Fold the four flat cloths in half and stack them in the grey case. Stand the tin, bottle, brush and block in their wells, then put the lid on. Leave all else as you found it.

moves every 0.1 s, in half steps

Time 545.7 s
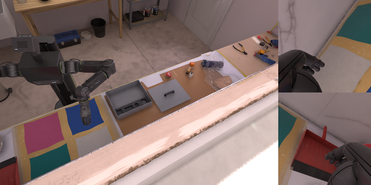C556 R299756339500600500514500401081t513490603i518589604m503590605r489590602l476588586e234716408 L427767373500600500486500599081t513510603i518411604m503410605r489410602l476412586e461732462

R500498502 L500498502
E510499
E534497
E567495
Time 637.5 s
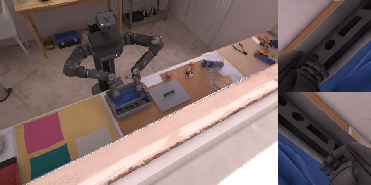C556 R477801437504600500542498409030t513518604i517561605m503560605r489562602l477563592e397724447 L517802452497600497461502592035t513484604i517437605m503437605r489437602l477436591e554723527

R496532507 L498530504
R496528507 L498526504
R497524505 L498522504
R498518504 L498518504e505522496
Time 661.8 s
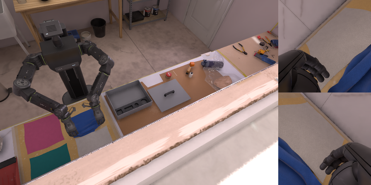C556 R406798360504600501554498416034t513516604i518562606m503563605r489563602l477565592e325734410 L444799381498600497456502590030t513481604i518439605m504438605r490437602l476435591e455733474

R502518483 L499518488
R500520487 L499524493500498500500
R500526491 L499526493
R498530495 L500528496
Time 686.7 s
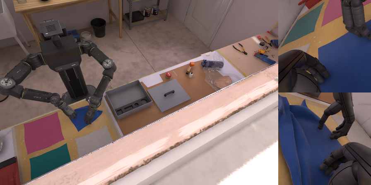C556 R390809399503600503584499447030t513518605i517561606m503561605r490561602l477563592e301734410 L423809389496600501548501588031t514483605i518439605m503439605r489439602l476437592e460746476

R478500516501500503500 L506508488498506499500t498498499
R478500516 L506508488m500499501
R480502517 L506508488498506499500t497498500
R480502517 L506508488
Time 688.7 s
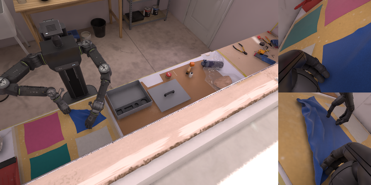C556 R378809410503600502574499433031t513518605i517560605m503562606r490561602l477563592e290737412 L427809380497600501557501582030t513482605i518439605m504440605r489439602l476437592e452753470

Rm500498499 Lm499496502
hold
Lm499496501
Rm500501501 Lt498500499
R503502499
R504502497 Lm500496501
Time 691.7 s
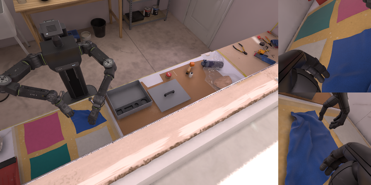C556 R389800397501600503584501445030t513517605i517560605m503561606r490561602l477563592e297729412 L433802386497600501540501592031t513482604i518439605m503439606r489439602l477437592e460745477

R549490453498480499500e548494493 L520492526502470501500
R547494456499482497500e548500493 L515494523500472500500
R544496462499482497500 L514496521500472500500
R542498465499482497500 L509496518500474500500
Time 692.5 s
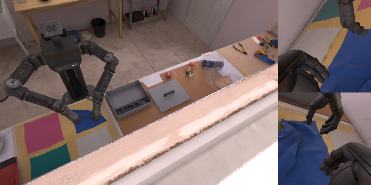C556 R403799385501600503593500464030t513517605i517560605m503561606r490561602l477563592e311733409 L437801391496600500511501599031t513482604i518439605m503439606r489439602l477437592e463734482

R550506472499476497500 L501500512500472500500
R549506473499478497500 L500500509500474500500
R548508477499480497500 L500502509500478500500
R546510481498484499500 L497504510500482500500
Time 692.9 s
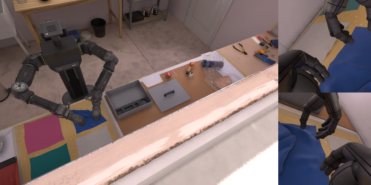C556 R412800380501600504598499478030t513517605i517560605m503561606r490561602l477563592e320741408 L437801392496600499494501600031t513482604i518439605m503439606r489439602l477437592e463731482

R544512484498488499500 L497506510500488500500
R542516488 L495514509e493498492
R539520490 L495524506e494506490
R528526494 L496528504e495514488
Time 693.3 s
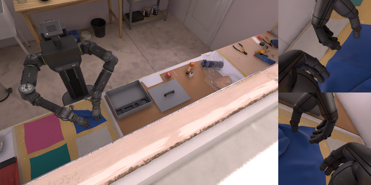C556 R419803377501600504598499482030t513517605i517560605m503561606r490561602l477563592e328746409 L437804393496600499490501600031t513482604i518439605m503439606r489439602l477437592e462730482

R519530498 L496526503e502528492
R509530500 L498522504e504530496
R504526502 L499518502e505528498
R501522503 L498516504e501522494
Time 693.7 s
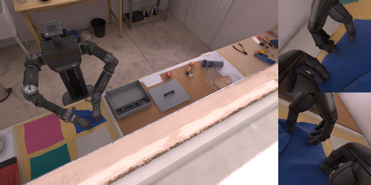C556 R421808377502600503598499482030t513517605i517560605m503561606r490561602l477563592e332749410 L436808393496600499490501600031t513482604i518439605m503439606r489439602l477437592e463734481

R499516502 L499510502e500514496
Le498510495
R496506503 L499502502
Rt500501500m500501500
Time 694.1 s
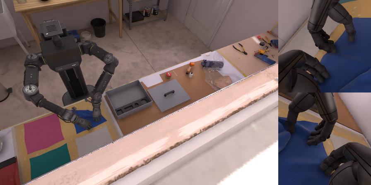C556 R421809377502600503598499482030t513518605i517560605m503561605r490561602l477563592e332750410 L436809393496600499490501600031t513482604i518439605m503439606r489439602l477437592e463736481

hold
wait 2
L497500505501498498500
L495500509
R497506501 L494498512500496500500
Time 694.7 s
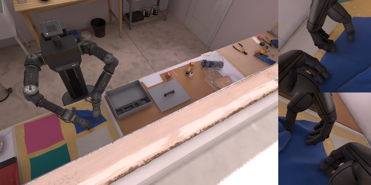C556 R421809377502600503598499482030t513518604i517560605m503561605r490561602l477563592e332750410 L436809394497600499490500599031t513482604i518439605m503439606r489439602l477437592e463735481

L492498516
L492498521500496500500
L489500526500496500500
R498506499 L487500529500494500500
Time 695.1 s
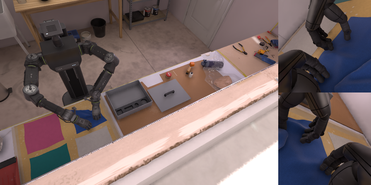C556 R421809377502600503598499482030t513518604i517560605m503561605r490561602l477563592e332750410 L435809397497600499487501599031t513482604i518439605m503439606r489439602l477437592e464735483

L486500533500494500500
L485500535500492500500
R498508499 L486500536501492498500
L486500536
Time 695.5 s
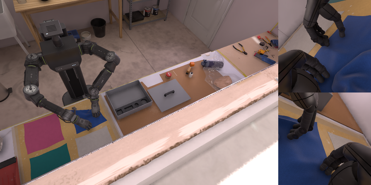C556 R421809376502600503598499482030t514518605i517560605m503561605r490561602l477563592e333750410 L433809402497600498483501599031t513482604i518439605m503439606r489439602l477437592e466734485

R498508499 L485500537502494501500
Rt498501500m500500501 L485500537502494501500
R498508499 L485500537502494501500e506494510
L485500535500494500500e504492509
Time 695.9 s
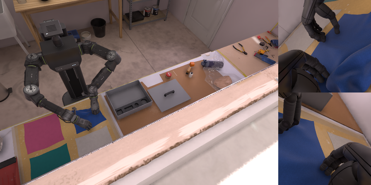C556 R422809376502600503598499482030t513517605i517560605m504560605r490561602l477563592e333751410 L430809409497600499480501598031t513482604i518439605m503439606r489439602l477437592e468734488

R496510498t498501500 L486500536500494500500
R496510498 L486500536500494500500
Rt498502500 L486500536500494500500
R497510496m499502501 L485500535
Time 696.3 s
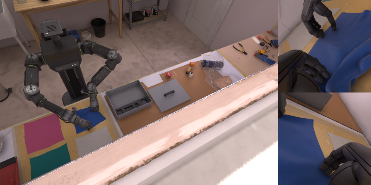C556 R422809376502600503598499482030t513518605i517560605m504559605r490561602l477563592e333751410 L428809414497600498476501597031t513482604i518439605m503439606r489439602l477437592e469733490

Rt497501500 L486502536503496499500
L486502536503494499500
L486500536
R498512499m500503501 L485500537500496500500
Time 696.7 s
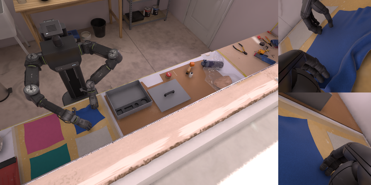C556 R422809376502600503598499482029t513519605i517560605m503559605r490561602l477563592e333751410 L426809421497600499473501596030t513481604i518439605m503439606r489439602l477437592e470733492

L485500537500496500500t499501500
R496512498 L488502537500496500500
R497512496 L489502535500496500500e504496509
Rm500504501 L490502533502496501500
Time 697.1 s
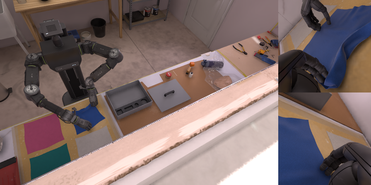C556 R422809375502600503598499482029t513519604i517560605m503560605r490561602l477563592e334751410 L424809427497600498471501596031t512482604i518439605m503438606r489439602l477437592e472734494

L489500530502496501500
L491500527m500501499
Rt498499500 L492502521m500502499
L494502517500498500500m500502499
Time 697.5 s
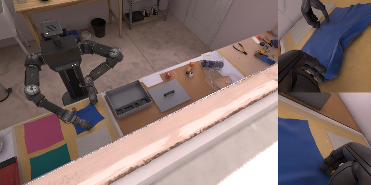C556 R422809375502600503598499482029t513519604i517560605m504561605r490561602l477563592e334751410 L423809431497600498470501595030t512482604i518439605m503439605r489439602l477437592e472734495

R498512499 L495500513m500501500
Rt497499500m499504501
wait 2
Rt497499500
Rm500503501
hold
Rt498500500m500502501r500499500l500498500
Rt500506499i500498500m500499500r500495500l500495500
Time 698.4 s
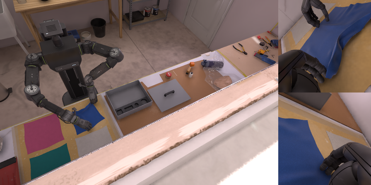C556 R422809375502600503598499482030t513518604i517560605m503561605r490561602l477562592e334752410 L422809432497600498469501595030t512482604i518439605m503440605r489439602l477437592e473734495

Rt501512498i500495500m500497500 L499502497
Rt501514497i500494499
Ri500495499m500497500r500498500l500498500 L499502497
R495510502502500501500t499490502i500504501m500502501r500505500l500505500
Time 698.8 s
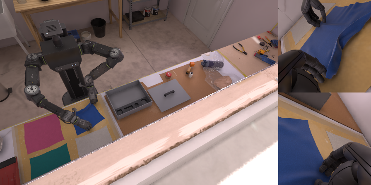C556 R422810375502600503598498482015t514530602i517556604m503558604r490556602l476558592e334752410 L422809432497600498469501595030t512482604i518439605m503440605r489439602l477437592e473734495

Ri500506501m500504502
Ri500507501 Lt501499500
R497510501t499491502i500506501m500504502
Rt499490502
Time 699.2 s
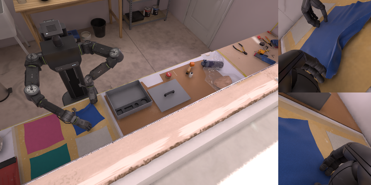C556 R422810375502600503598498482023t513524603i517560605m503559604r490561602l476563592e334752410 L422809432497600498469501595031t512482604i518439605m503440605r489439602l477437592e473734495

Rt499489502i501504501m500504502
Rt499488502m500505502
hold
Rt500487501
R496508503t500486501i500503500m500506502r500501500 Li500500501
R495502502t500485501 L498500504
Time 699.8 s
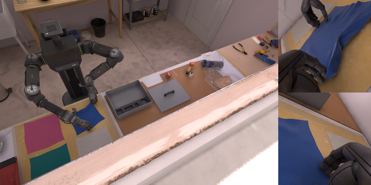C556 R422809375502600503598499482027t513521604i518562606m504559605r490561602l476563592e334752410 L422809432497600498469501595031t512482604i518440605m503440605r489439602l477437592e473734495

R495494502t500484501i500504500m499508502r500502500l501502500 L497500505
R495482502i500501500m499509501 L497498510
R494472504t500491500i500499500m499508501e495480497 L496496512
R488466505500504500500t500505500i500498500m500501500e488472496 L495494513
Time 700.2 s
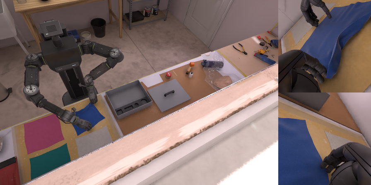C556 R421808375502600503598499482047t513506605i518565606m503567606r490563602l477565592e333750410 L422809433497600498469501595030t513482604i518439606m503440605r489439602l477437592e473734496

R479466510500508500500t500509500m500496499e476466495 L495490511t500501500i500500499m500499500r500499500l500499500
R466468514499516502500t500509500 L495486506
R454470519501522503500t500503499i500497499m500496499 L494482504i500499499m500498500l500499500
R444474526501530503500t500502500i499500500m500499500 L495480502i500499500m500499500
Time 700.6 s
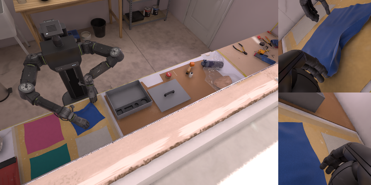C556 R418803376501600503597499477037t513514605i518563606m503564605r490563602l477565592e327743409 L422808434497600498469501595031t513482604i518439605m503439605r489438602l477437592e473732496

R438478529502534501500t500501500i500501500r500501500l500501500 L495478502t500501500i500499500m500499500r500499500l500499500
R436480533502536501500t500501500 L495478502
R437486535502534501500e453436510 L495478502t500501500i500499500m500499500l500499500
R440490535502534501500e456446511 L496480500t500501500
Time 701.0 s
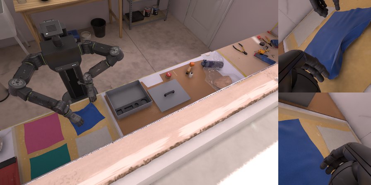C556 R408799380501600503591500459036t513515605i518563605m503563605r490564602l477566592e317732409 L421804434497600498469501595033t513483604i518438605m503438605r489437602l477436592e473731497

R444492535502532501500e455466509 L496482498500498500500
R449494535502530501500e457482505 L495484497500496500500
R451494536502530501500 L494484495500494500500r500499500l500499500
R452496536502530501500 L495484493500494500500
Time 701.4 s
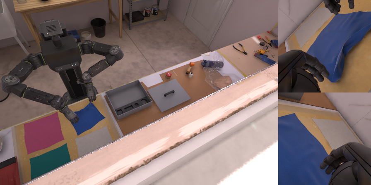C556 R398798386502600503581501441036t513515605i518564605m503563606r490564602l477566592e309727411 L420801433497600498467501595034t513484604i518438605m503437605r489437602l477435592e472729497

R454496537500530500500 L496484491500492500500
R453496539500528500500 L495484488500490500500
R455498540500528500500 L495486488500488500500t500501500i500499500m500499500
R455498540500528500500 L496486487500488500500
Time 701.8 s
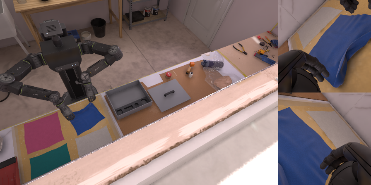C556 R391798393503600503570500428036t513515605i518564605m503563605r490564602l477566592e303725412 L420799431497600498462500593035t513484604i518437605m503437605r489436602l477435592e471727495

R459498537502526501500e479492505 L496488487500488500500e484486483
R464498536502522501500 L497490487500490500500
R471500530502518501500 L498490490500490500500
R479500523499514502500 L499492493
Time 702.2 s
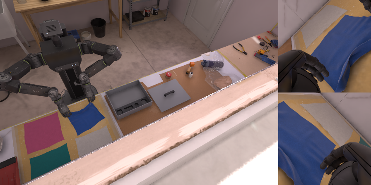C556 R385798398503600503559501420036t513515605i518564605m503563605r490564602l477566592e299724413 L419797429497600498457500590036t513485604i518437605m503436605r489436602l477435592e468725492

R487500516 L498494495500496500500
R493498510
R497498505500502500500
hold
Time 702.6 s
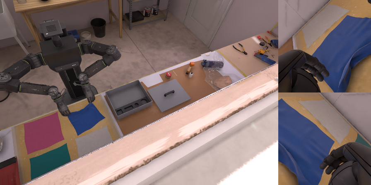C556 R383798400503600503556501417036t513515605i518564605m503563605r490564602l477566592e298724413 L419796428497600499455500589036t513485604i518437605m503436605r489436602l477435592e468725491

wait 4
R498498504 L500500504
L500498504
L500498504
hold
hold
R503500499500498500500 L501500498
